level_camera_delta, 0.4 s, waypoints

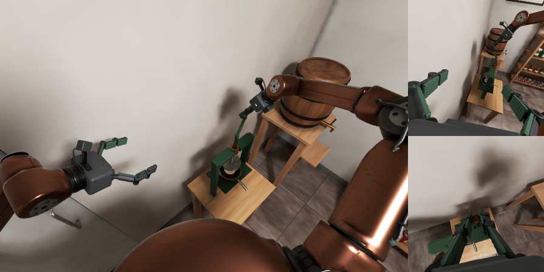R 202 610 655, -30 87 39, 79 0 61, 21. L -210 489 335, 53 47 70, 75 11 -65, 138. Camera 1863, 0 77 64, 100 0 0

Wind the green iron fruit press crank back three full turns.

R383500475504500505494 L498500499500500500500
